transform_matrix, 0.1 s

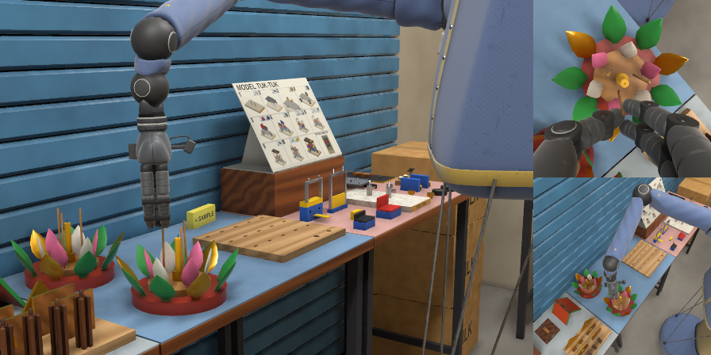R 721 21 157, -4 5 -100, -28 96 6, 0, tips 0 -8 176, 15 10 178, -15 7 177. Base. Camera 275 1370 503, 16 -97 -19, -99 -16 -1
matrix: -0.959 -0.280 -0.039 0.721 -0.282 0.958 0.051 0.021 0.023 0.060 -0.998 0.157; gripper: 0.000; thumb: 0.000 -0.008 0.176; index: 0.015 0.010 0.178; middle: -0.015 0.007 0.177
base: 0.000 0.000 0.000

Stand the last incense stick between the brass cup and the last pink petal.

matrix: -0.959 -0.279 -0.052 0.721 -0.282 0.957 0.068 0.021 0.030 0.080 -0.996 0.154; thumb: 0.000 -0.006 0.176; index: 0.015 0.006 0.177
base: 0.000 0.000 -0.001
